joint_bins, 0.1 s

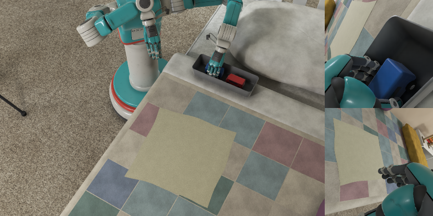R joints 142 17 -70 100 -92 109 -98, 360 7 248, 0 0 -100, 100 0 0, 63, tips 10 -8 81, 14 69 82, 3 70 83, -8 70 80, -19 69 68. L joints -32 89 51 122 98 -55 -17, 351 226 36, -3 2 -100, -70 71 4, 39, tips 10 -7 82, 14 -55 83, 3 -56 83, -9 -55 81, -18 -56 72. Torso joints 7. Camera 1257 -160 1308, -52 10 -85, 26 97 -5

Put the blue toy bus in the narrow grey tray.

128 128 128 128 128 128 128 255 128 128 128 128 128 128 128 128 128 128 128 128 128 128 128 137 131 135 126 136 115 131 158 127 127 128 128 128 128 128 128 128 128 128 128 128 128 128 128
